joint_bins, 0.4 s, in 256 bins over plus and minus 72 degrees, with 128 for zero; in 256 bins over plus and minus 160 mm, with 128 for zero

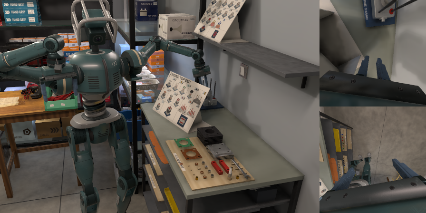R joints 137 62 -103 108 -60 110 -132, 360 -298 418, 0 0 -100, 0 -100 0, 110. L joints 67 129 -78 102 95 -67 117, 177 676 225, 15 22 -96, 61 75 26, 23. Torso joints 482. Base. Camera 1479 -597 842, -75 53 -40, 57 82 1

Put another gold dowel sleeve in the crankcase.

128 128 128 128 128 128 128 255 124 122 143 138 119 126 97 52 128 128 128 128
